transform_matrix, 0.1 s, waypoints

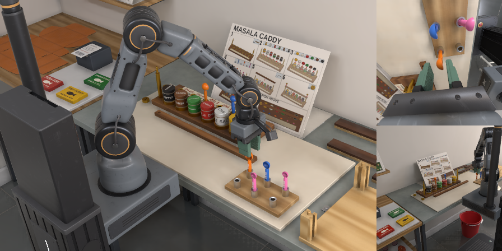R 351 -236 132, 1 -1 -100, -100 0 -1, 30. Base. Camera -656 -1101 1096, 56 62 -55, 70 -71 -9
matrix: -0.003 -1.000 0.008 0.351 -1.000 0.003 -0.009 -0.236 0.009 -0.008 -1.000 0.132; gripper: 0.030
base: 0.000 0.000 0.000

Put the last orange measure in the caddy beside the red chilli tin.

matrix: 0.000 -1.000 0.008 0.351 -1.000 0.000 0.002 -0.236 -0.002 -0.008 -1.000 0.109
